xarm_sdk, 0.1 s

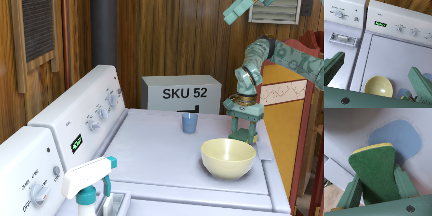R 424 -132 42, 0 -1 -100, 86 -51 0, 49. L 509 123 460, 69 0 -73, 0 -100 0, 110. Camera 546 1168 571, 11 -94 -32, -99 -12 3
right.set_servo_cartesian([424.2, -132.3, 41.7, 179.7, 0.7, 59.2])
right.set_gripper_position(380)
left.set_servo_cartesian([508.8, 122.8, 460.1, 180.0, -43.5, 0.1])
left.set_gripper_position(850)

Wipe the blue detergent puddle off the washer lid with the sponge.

right.set_servo_cartesian([424.1, -131.1, 41.6, 179.7, 0.5, 59.5])
right.set_gripper_position(369)
left.set_servo_cartesian([508.7, 122.5, 460.2, 180.0, -43.5, 0.1])
